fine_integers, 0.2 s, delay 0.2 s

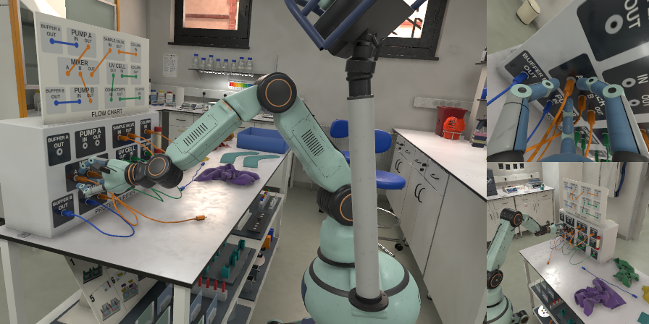R 658 241 146, 97 3 -24, 15 -86 48, 32, tips 0 -24 147, 21 12 146, -20 12 147. Base. Camera 10 928 455, 27 -93 -25, -95 -29 8
65802,24099,14650,21820,6131,17145,3154,0,-2366,14674,2066,1195,14643,-2050,1207,14673,0,0,0

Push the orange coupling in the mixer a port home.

65956,24173,14799,21716,6140,17196,1493,0,-1457,14676,1383,795,14650,-1243,690,14686,-3,-1,0
